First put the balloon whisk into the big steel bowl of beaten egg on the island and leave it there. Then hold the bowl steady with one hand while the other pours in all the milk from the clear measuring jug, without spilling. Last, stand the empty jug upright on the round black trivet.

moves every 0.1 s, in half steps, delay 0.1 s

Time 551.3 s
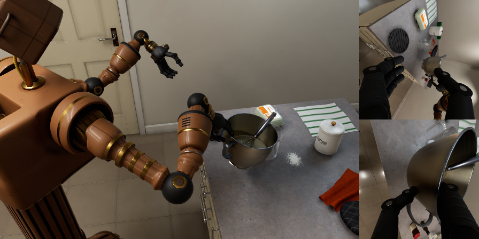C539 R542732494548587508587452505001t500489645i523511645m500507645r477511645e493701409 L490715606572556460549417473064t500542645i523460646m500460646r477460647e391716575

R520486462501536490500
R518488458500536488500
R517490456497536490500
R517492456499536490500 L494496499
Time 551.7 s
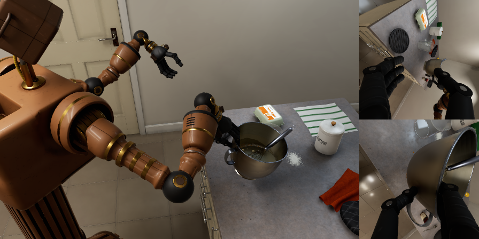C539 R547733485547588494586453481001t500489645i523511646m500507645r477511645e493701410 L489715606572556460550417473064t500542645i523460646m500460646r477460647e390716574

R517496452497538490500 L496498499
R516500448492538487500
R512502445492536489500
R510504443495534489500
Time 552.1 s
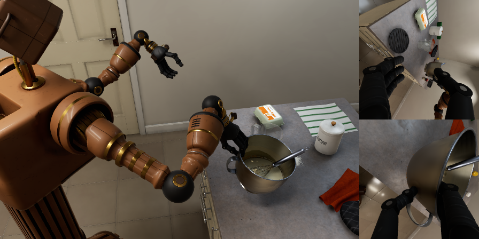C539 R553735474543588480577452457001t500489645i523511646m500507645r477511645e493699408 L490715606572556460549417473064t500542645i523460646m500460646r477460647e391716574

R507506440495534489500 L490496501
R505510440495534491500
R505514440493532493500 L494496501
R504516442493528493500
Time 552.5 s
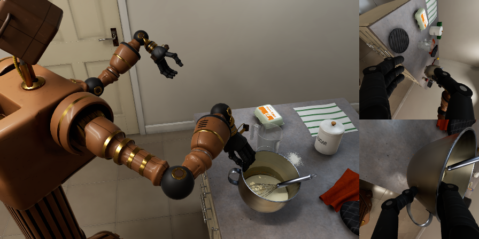C539 R556741461536588470563453438001t500489645i523511646m500507645r477511645e494683403 L489714606572556460549417473064t500542645i523460646m500460646r477460647e390716575

R502516448493526493500e496546501 Le502500502
R499518451493522491500e492572501
R494522459495518491500e496522497 Le502510502
R496516461493512491500e499512496 Le504508503
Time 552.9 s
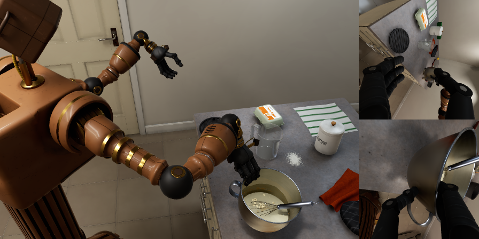C539 R559747450529588462550452428001t500490644i523512646m500509646r477512645e492685403 L490714606572556460549417473064t500542645i523460647m500460646r477460647e390714574

R488520474495508493500e498536500 Le503518505
R490524482497506495500t500524486i500486493m500485493r500484493e496550501 Le503514505
R494528485e493558503 Le503514505
R495530491500500498500e493558505 Le503514505
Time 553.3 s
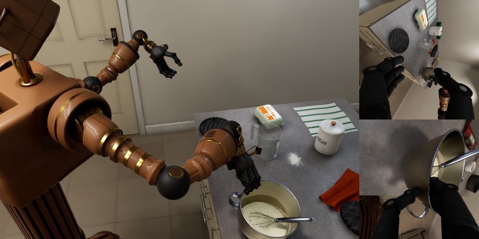C539 R558752447528586458544450425000t500494643i523512646m500510646r477515647e491691403 L488714606573556460549417473064t500542645i523460646m500460646r477460647e390715574

R494528497e497560506 L503498496e505512505
R492520501e497558508 Le505514507
R489514505e497552510
R489512508e492548513 Le502502502
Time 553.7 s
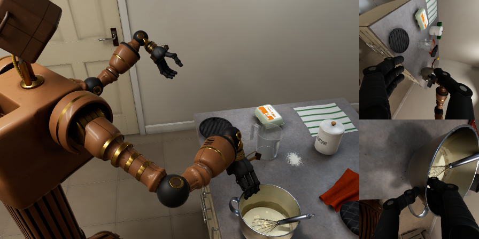C539 R558759447528586457543449426000t500494643i523511645m500509646r477513646e489700404 L489715606572556460549417473064t500542645i523460647m500460646r477460647e390715574

R489512508e496548512
R487514508t500521488m500485492r500484493e497544510 Le503510505
R489516508t500519489m500483492r500482492
R489516508
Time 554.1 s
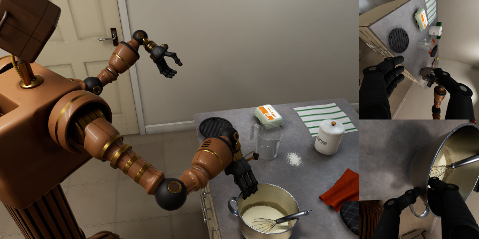C539 R556761449529586457543449426000t500498641i523513646m500511647r477516647e489704404 L489714606573556460549417473064t500542645i523460646m500460646r477460647e390716574

R491516507t500516491i500485494m500482491
R493518507
R495518505
R496518501
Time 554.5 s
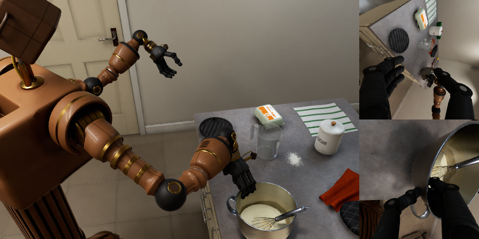C539 R555761450530586458543449426000t500498641i523513646m500511646r477516646e488706405 L488714606573556460549417473064t500542645i523460647m500460646r477460647e390716574

hold
Rt500515492m500481491r500480491
hold
hold
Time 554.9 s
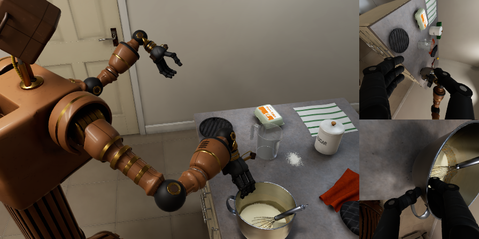C539 R555762450530586458543449426000t500498641i523513646m500511646r477515646e488706405 L488714606573556460549417473064t500542645i523460646m500460646r477460647e390716574

hold
hold
hold
hold
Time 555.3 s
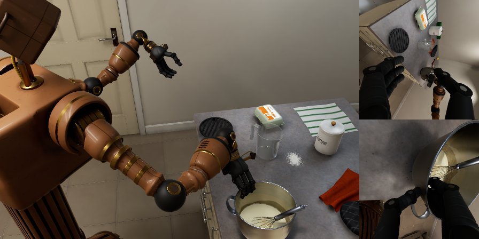C539 R555762450530586458543449426000t500498641i523513646m500511646r477515646e488706405 L488714606573556460549417473064t500542645i523460646m500460646r477460647e390716574

Rt500514493m500481490r500480490
hold
hold
hold
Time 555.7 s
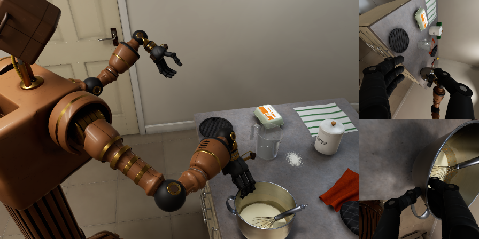C539 R555762450530586458543449426000t500498641i523513646m500511646r477515646e488706405 L488714606573556460549417473064t500542645i523460647m500460646r477460647e390716574

hold
hold
hold
Rt500513494m500480490r500479490
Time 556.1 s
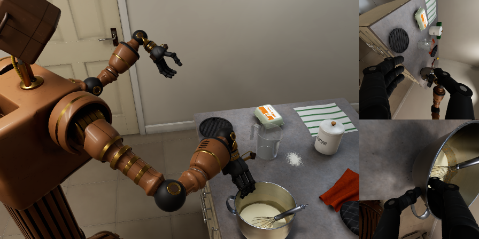C539 R555762451530586458543449426000t500498641i523513646m500511646r477515646e488706405 L488714606573556460549417473064t500542645i523460647m500460646r477460647e390716574

hold
hold
hold
hold
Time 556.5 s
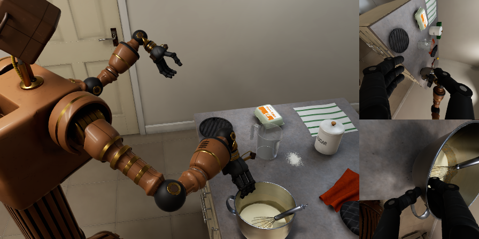C539 R555762451530586458543449426000t500497641i523513646m500511646r477515646e488706405 L488714606573556460549417473064t500542645i523460647m500460646r477460647e390716574

hold
hold
hold
Rt500512495
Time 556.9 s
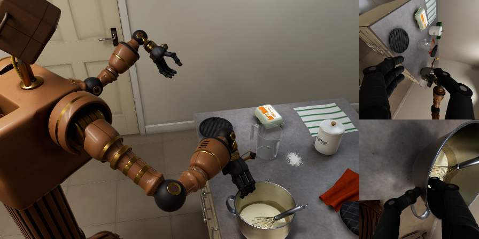C539 R555762451530586458543449426000t500497641i523513646m500511646r477515646e488706405 L488714606573556460549417473064t500542645i523460647m500460646r477460647e390716574

hold
hold
hold
hold
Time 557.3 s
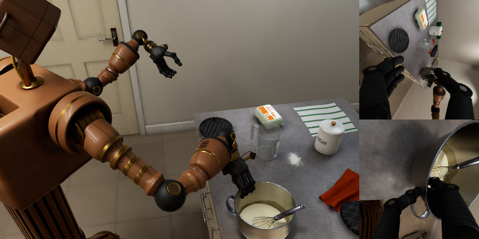C539 R555762451530586458543449426000t500497641i523513646m500511646r477515646e488706405 L488714606573556460549417473064t500542645i523460647m500460646r477460647e390716574

hold
Rt500512495m500480489r500478489
hold
hold
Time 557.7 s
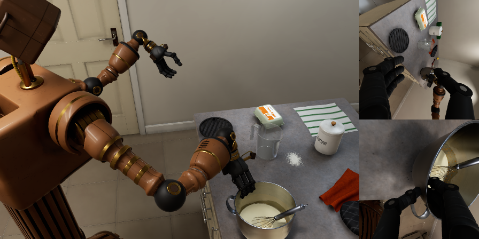C539 R555762451530586458543449426000t500497641i523513646m500511646r477515646e488706405 L488714606573556460549417473064t500542645i523460647m500460646r477460647e390716574

hold
hold
hold
Rt500511496m500479489
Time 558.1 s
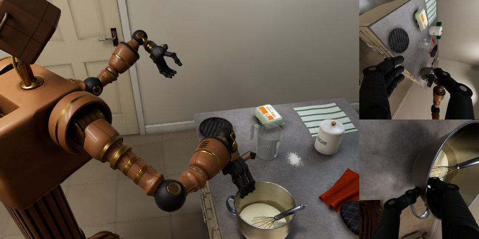C539 R555762451530586458543449426000t500497642i523513646m500511646r477515646e488706405 L488714606573556460549417473064t500542645i523460647m500460646r477460647e390716574

R499522496495502509500t500510497i500487495m500481491r500481492
R501518494t500505498i500494498m500491496r500491496
R503510494t500500499i500501500m500501500r500501500
R505502491t500499499i500502500m500502500r500502500
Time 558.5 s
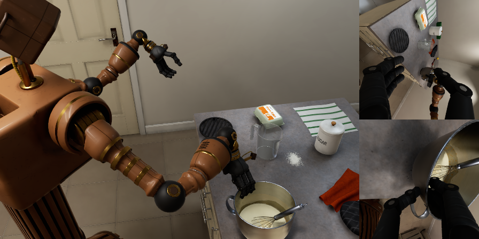C539 R555762450527585456544448427000t500496643i523513646m500511646r477515646e488710407 L488714607573556460549417473064t500542645i523460647m500460646r477460647e390716575

R501498490t500498500i500503500m500503500r500503500 L503498496500500500500
R499494494t500496500i500503499m500502499r500502499
R500488498t500485501i500509500m500509500r500509500 L495500503
R502488500t500474501i500515500m500515500r500515500
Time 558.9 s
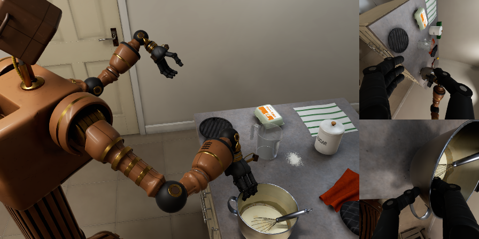C539 R556761448526586456544449427005t500492643i523517646m500515646r477519646e488707406 L489714606573556460549417473064t500542645i523460647m500460646r477460647e390716575

R502492498500500500500t500475502i500511501m500513501r500511501 L498500500
R503494496t500485501r500504500
R501494496t500494501r500499500
R498488498t500499501
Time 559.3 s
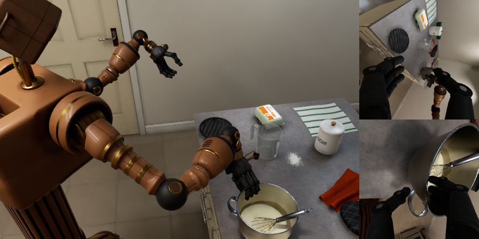C539 R557759448527586456544448427041t500470644i523529647m500528647r477531646e489705406 L489714606573556460549417473064t500542645i523460646m500460646r477460647e390716575

R498482498 L500500500
R498474500
R498466502
R497460504
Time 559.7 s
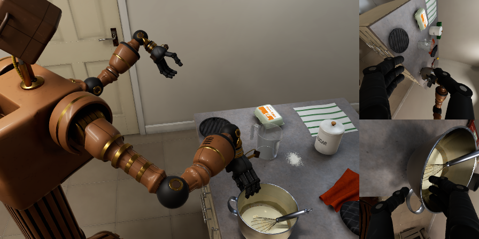C539 R557754448527586456544448427042t500469645i523529647m500529647r477529646e491698404 L489714606573556460549417473064t500542645i523460646m500460646r477460647e390716575

R495456503
R495454505
R495458507
R495466505
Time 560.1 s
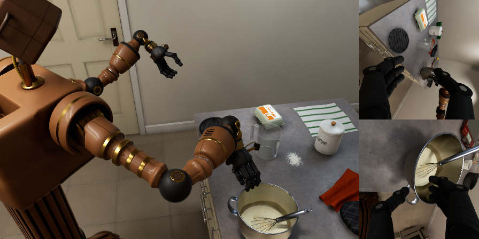C539 R556745449527586456544448427042t500469645i523529647m500529647r477529646e493690404 L489714606573556460549417473064t500542645i523460647m500460646r477460647e390716574

R495478503
R498490502
hold
hold
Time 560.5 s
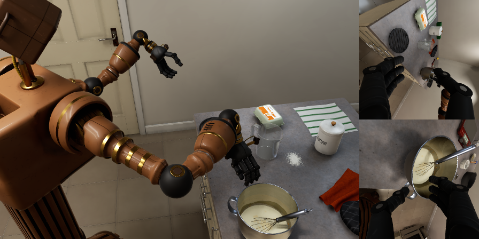C539 R555741450527586456544449427042t500469645i523529647m500529647r477529646e493687404 L489714606573556460549417473064t500542645i523460647m500460646r477460647e390716574

hold
hold
R500500500
R502502502
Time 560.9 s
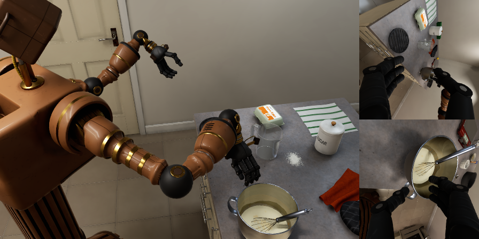C539 R555741450527586456544448427042t500469645i523529647m500529647r477529646e493688404 L489714606573556460549417473064t500542645i523460647m500460646r477460647e390716574

hold
hold
hold
hold
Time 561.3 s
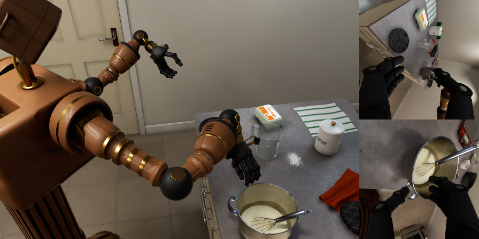C539 R556741450526586456544449427042t500469645i523529647m500529647r477529646e493690404 L489714606573556460549417473064t500542645i523460646m500460646r477460647e390716575

R501498504502498498500t500497500i500503500m500504500r500503500
R504496513505498497500t500489500i500512500m500512500r500511500
R507494521509496495500t500480500i500520500m500520500r500519500
R510494532513494492500t500474500i500525500m500525500r500525500
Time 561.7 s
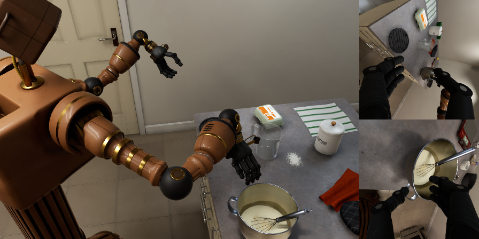C539 R556741452528587459544450426053t500464645i523535647m500535647r477535647e493691404 L489714606573556460549417473064t500542645i523460647m500460646r477460647e390716575

R514494542518492490500t500471500i500523500m500524500r500526500
R517496553524490489500t500470499i500523500m500523500r500524500
R522498560526488486500t500479499r500515500
R523500564529488484500i500510500m500510500r500509500
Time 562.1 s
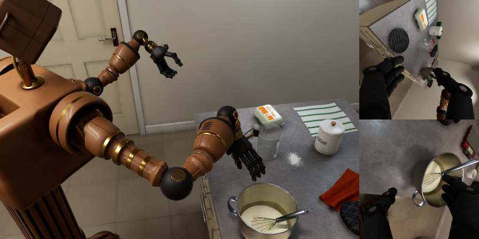C539 R560740463538589474546458422115t500432646i523564648m500565648r477566647e493691405 L489714606573556460549417473064t500542645i523460646m500460646r477460647e390716575

R522504568531488484500i500507499m500507499r500506499
R524508568529488484500
R524514568529486484500r500503500
R524520568531486484500
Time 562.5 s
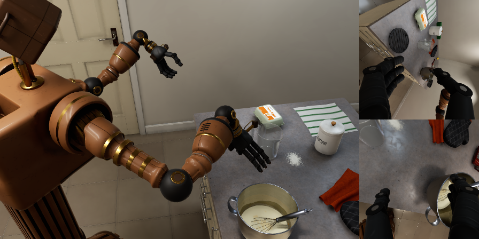C539 R565741478549587497549470418126t500425645i523573647m500573647r477573646e492698407 L489714606573556460549417473064t500542645i523460647m500460646r477460647e390716574

R523524566531488482500
R523526566529488482500
R523532566529488484500
R525536566529488484500
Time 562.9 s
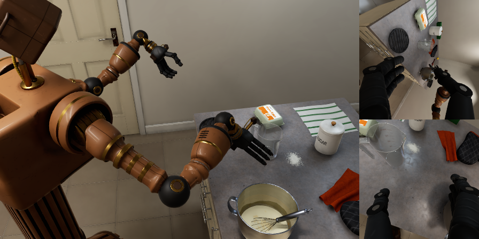C539 R571747494558578521554482418126t500424645i523573647m500574647r477575647e489712411 L489714606573556460549417473064t500542645i523460647m500460646r477460647e390716574

R525542566529486482500
R525546566529486482500
R521546562529488484500
R518544555526490488500
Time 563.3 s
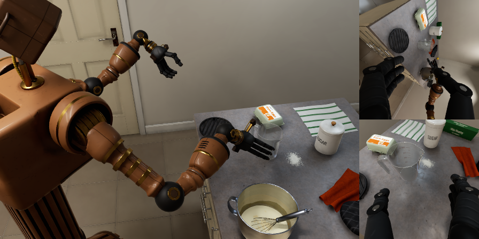C539 R577756509564564543561493421126t500424645i523574647m500574647r477574647e483727420 L489714606573556460549417473064t500542645i523460646m500460646r477460647e390716574

R516540545520492489500
R513532534516494490500
R509522522511496494500
R504514513507498495500
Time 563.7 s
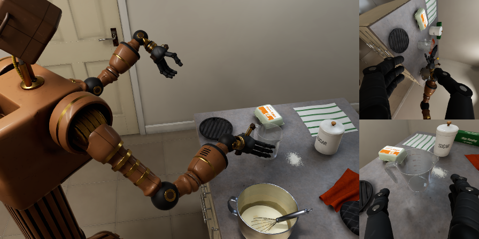C539 R580764519565552555565499424126t500424645i523574647m500574647r477574647e480735428 L489714606573556460549417473064t500542645i523460647m500460646r477460647e390716574

R501508506
hold
hold
hold
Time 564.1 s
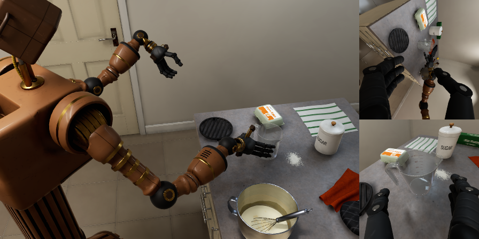C539 R580765520566550556565500424126t500424645i523574647m500574647r477574647e479736429 L489714606573556460549417473064t500542645i523460646m500460646r477460647e390716574

hold
hold
hold
hold
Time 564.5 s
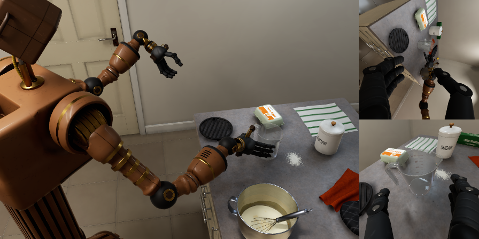C539 R580765520566550556565500424126t500424645i523574647m500574647r477574647e479736429 L489714606573556460549417473064t500542645i523460647m500460646r477460647e390716575

hold
hold
hold
hold
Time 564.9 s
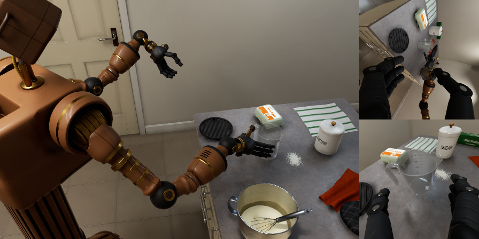C539 R580765520566550556565500424126t500424645i523574647m500574647r477574647e479736429 L489714606573556460549417473064t500542645i523460646m500460646r477460647e390716575

hold
hold
hold
hold
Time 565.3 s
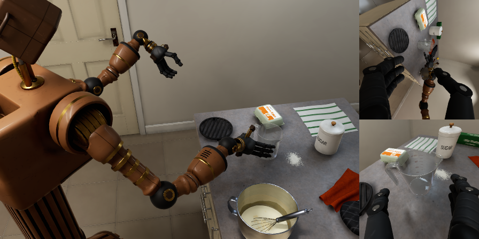C539 R580765520566550556565500424126t500424645i523574647m500574647r477574647e479736429 L489714606573556460549417473064t500542645i523460646m500460646r477460647e390716575

hold
hold
hold
hold
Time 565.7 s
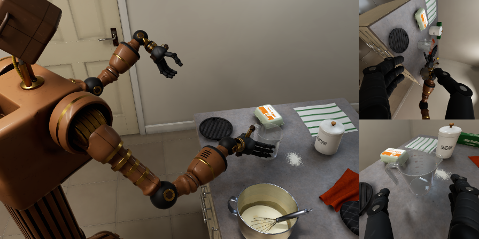C539 R580765520566550556565500424126t500424645i523574647m500574647r477574647e479736429 L489714606573556460549417473064t500542645i523460647m500460646r477460647e390716575

hold
hold
hold
hold
